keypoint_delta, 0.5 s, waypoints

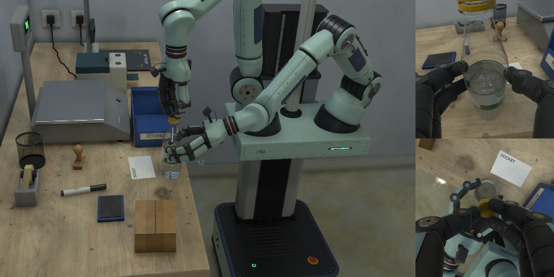R -58 725 1335, 0 100 0, -57 0 82, 9, tips 0 -18 176, 15 13 178, -15 15 178. L -60 857 1335, -91 39 -11, -11 4 99, 52, tips 0 40 176, 15 -34 178, -15 -35 178. Camera 965, 3 52 85, 100 -6 0

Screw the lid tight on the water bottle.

R500514500495500508505500492t500505500i500496499m500496500 L500500500502499485498501515t500479495i500516496m500518496
